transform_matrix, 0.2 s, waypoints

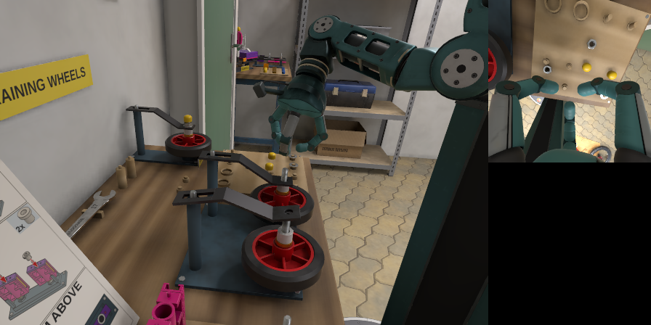R 219 -271 63, 12 -9 -99, -79 -62 -4, 32, tips 0 -28 137, 19 11 136, -19 11 136. Base. Camera 615 217 329, -46 -78 -43, -87 49 4
matrix: 0.605 -0.787 0.121 0.219 -0.783 -0.616 -0.091 -0.271 0.146 -0.039 -0.988 0.063; gripper: 0.032; thumb: 0.000 -0.028 0.137; index: 0.019 0.011 0.136; middle: -0.019 0.011 0.136
base: 0.000 0.000 0.000

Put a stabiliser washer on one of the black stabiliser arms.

matrix: 0.556 -0.830 0.035 0.187 -0.830 -0.557 -0.025 -0.291 0.040 -0.015 -0.999 0.043; gripper: 0.029; thumb: 0.000 -0.023 0.137; index: 0.019 0.012 0.137; middle: -0.020 0.012 0.137
